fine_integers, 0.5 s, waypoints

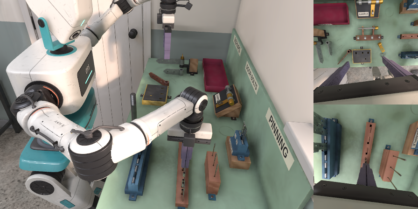R 505 -250 931, 0 0 -100, 99 -11 0, 1. L 449 231 1134, 0 0 -100, 0 -100 0, 128. Base. Camera 401 -770 1545, 1 81 -58, 100 0 2
50542,-25049,93082,23440,20909,-24,98,44902,23150,113408,31410,8,-10,12800,0,0,0

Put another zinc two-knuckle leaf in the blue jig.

50051,-24924,95099,23441,20908,-15,48,44895,23125,113423,31410,6,-9,12800,-25,0,0
